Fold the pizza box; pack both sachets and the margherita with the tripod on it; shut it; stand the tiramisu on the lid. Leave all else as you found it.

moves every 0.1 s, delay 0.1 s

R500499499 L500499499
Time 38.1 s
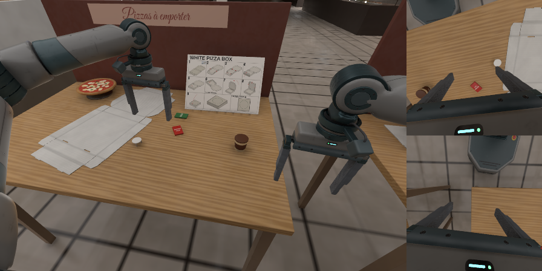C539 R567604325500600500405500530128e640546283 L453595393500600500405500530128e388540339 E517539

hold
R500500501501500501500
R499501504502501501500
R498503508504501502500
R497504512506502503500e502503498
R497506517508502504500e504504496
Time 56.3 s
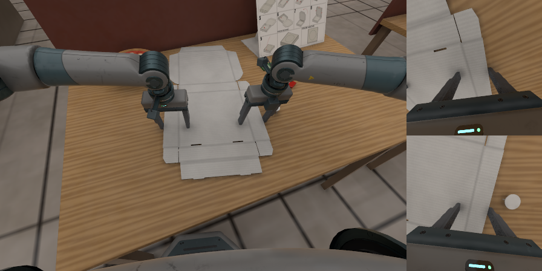C555 R546636362491598518598506518085e630563321 L474636355505598519400506499085e390555323 E494554

R496499498516501505500 L503499498517499498500
R496499499510503504500 L504499500511497498500
R495499500505506503500 L504499501505494498500e504503502
R495500502501508502500 L504500502501492498500
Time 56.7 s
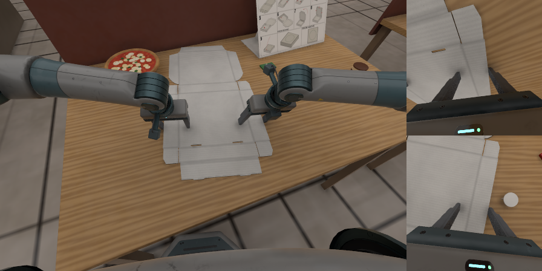C555 R546635362489593536599506516085e635566315 L475635355504593537400506497085e388557322 E494554

R494499502500509501500 L504499503500491499500
R492498502500506497500 L506498503500494503500
R490496501500503492500 L508496502499497507500
R489493500501500488500 L510493501499499511500
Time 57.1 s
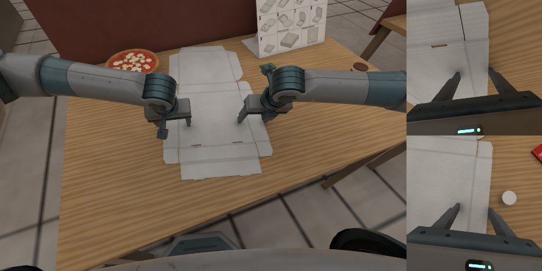C555 R546636363496593537600502506087e632567318 L475636356497593537401502488087e392557324 E494554

R488491499501500487500 L510492500498500513500
R487489499501499490507 L510495500499501511500
R486487498 L509499500499501508500
R484482498500499507500e501491501 L507501499500501504500
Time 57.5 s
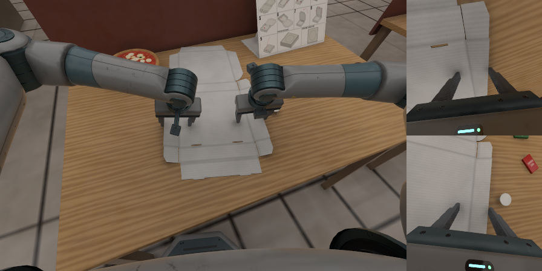C555 R545633363512592538599485505088e621566327 L475634357481591535402484487086e405553330 E494554

R483479497499499518500
R482479497499499524500
R482482497498499525500 L505503499
R480486496495497524500
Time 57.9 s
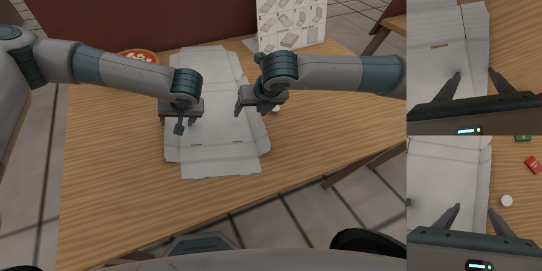C555 R541626363496593538600502505087e626563325 L475633357478591536403481487086e408553331 E494554

R478490494492495523500
R478493495490495520500
R479495496490496517500
R479497497490497514500
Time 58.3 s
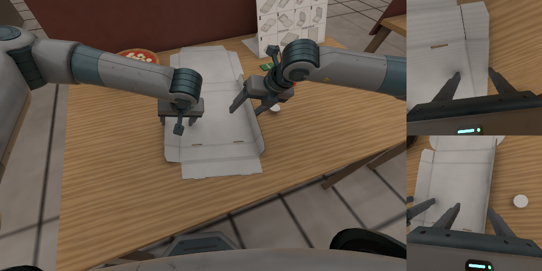C555 R535622362472592527596527508085e634564317 L476633357479591536402482487086e407553331 E494554

R479502498491497511500
R480506498492497508500e493504506
R481509498492496505500e490506509 L503501499
R484510498493497503500e490506509 L507496499499500499500
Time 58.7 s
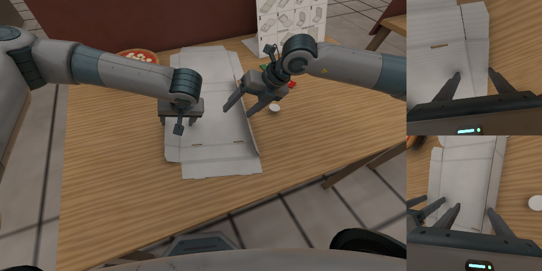C555 R529623361461591516592538508085e634565317 L476633357479591536402483487086e408553331 E494554

R488510498494497502500 L511490500500500496500
R491507498 L514483500501500489500e487493496
L516478500503501482500
L517477500503501477507
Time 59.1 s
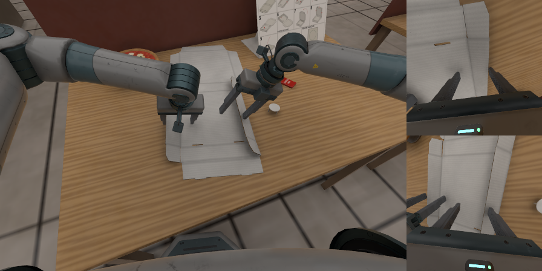C555 R526625361461592509592538508085e630566320 L478630357485592536401489487087e406552330 E494554

L517480500502501476500
L519484499499503476500
L521489497497505476500
L522493498494505478500
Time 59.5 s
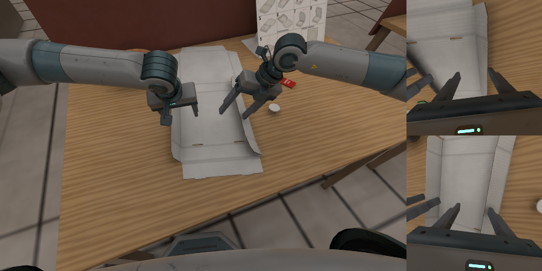C555 R526625361461592509592538509085e630566321 L483623357510592537402515489086e394553325 E494554

L521496499492504481500
L519499501492503485500
L517502501493503487500
L517506501494503490500
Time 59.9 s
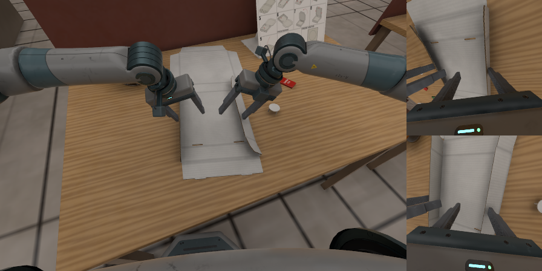C555 R526625361461592509592538509085e630566321 L489622357530591527406534491085e386558321 E494554

L516509501493503493500e503511501
L515511501494503495500e509509504
L512511500495503497500
L507508500497502498500
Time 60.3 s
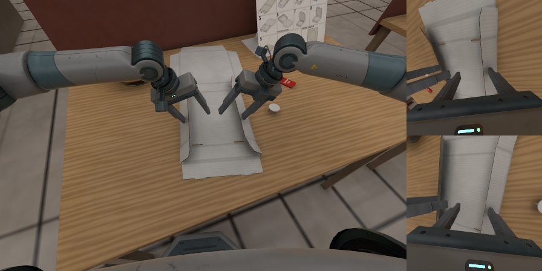C555 R526625361461592509592538509085e630566321 L494625358538591518409540491084e387561322 E494554

R496504498 L502504500498501499500
R499503499496499500500 L499503499496502500500
R503500499493498498500 L495501499494502502500
R507498499494498494500 L490498499494502506500
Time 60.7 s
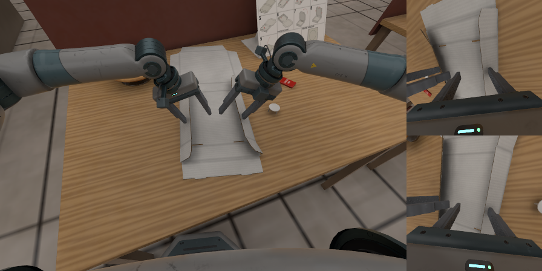C555 R526625361462592506592538508084e629566321 L495625358537592513408538492084e389561323 E494554

R511495500498499490500 L487494498496501510500
R515493500501499487500 L485492497498501513500
R517493500502500485500 L483493497499500514500
R518494500502500484500 L482494497499500515500
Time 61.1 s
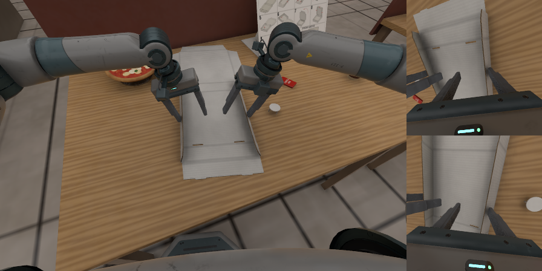C555 R531624361474597503596525509084e626562324 L490624357525597507404525491085e392556324 E494554

R519494498501500485489 L483494496499500516500
R521487485498499490500 L499487490496500514500
R525481470495499496481 L518483484494500512500
R531484457495500504500 L535493481495500508500e550490517
